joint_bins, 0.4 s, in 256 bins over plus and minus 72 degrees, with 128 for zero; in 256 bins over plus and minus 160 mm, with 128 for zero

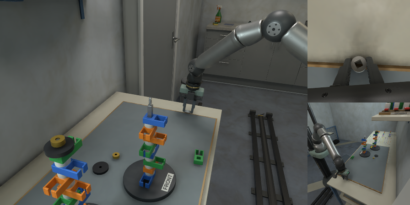R joints 19 54 -7 78 11 45 56, 630 -238 25, 8 1 -100, -99 -7 -8, 29. Torso joints 573. Base. Camera 496 734 566, 27 -84 -46, -95 -32 2

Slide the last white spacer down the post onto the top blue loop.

128 126 128 128 128 130 128 0 128 128 128 128
